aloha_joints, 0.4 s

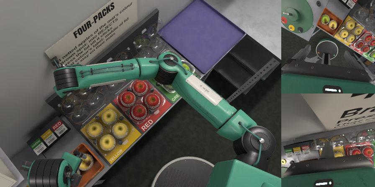R joints 86 25 -68 68 62 -99 60, 786 -212 271, 29 -14 -95, -39 -92 1, 0. L joints 113 25 -87 89 -69 103 -113, 576 74 406, 0 0 -100, 0 -100 0, 110. Torso joints 677. Base. Camera 380 -12 1193, 13 -29 -95, -92 -40 0
[1.973, 0.428, -1.517, 1.547, -1.206, 1.793, -1.971, 1.00, 1.509, 0.434, -1.195, 1.193, 1.079, -1.730, 1.051, 0.00, 0.677, 0.000, 0.000, 0.000]

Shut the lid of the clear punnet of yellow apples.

[1.973, 0.429, -1.517, 1.548, -1.205, 1.793, -1.971, 1.00, 1.459, 0.441, -1.203, 1.200, 1.050, -1.685, 1.054, 0.00, 0.677, 0.000, 0.000, 0.000]
